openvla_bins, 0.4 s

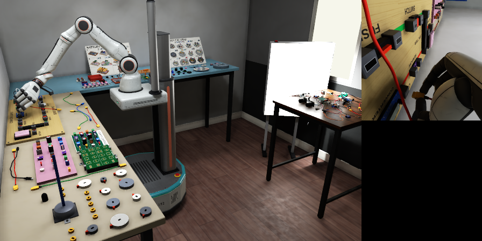R -976 -60 1733, -71 68 -17, 50 32 -80, 0, tips 24 51 154, 26 81 156, 9 64 89, -15 61 80, -32 60 72. Base. Camera 1516, -2 -92 -39

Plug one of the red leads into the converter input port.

128 129 128 128 128 128 0 127 121 131 127 134 131 128 129 127 128 129 127 127 128 127 128 128 128
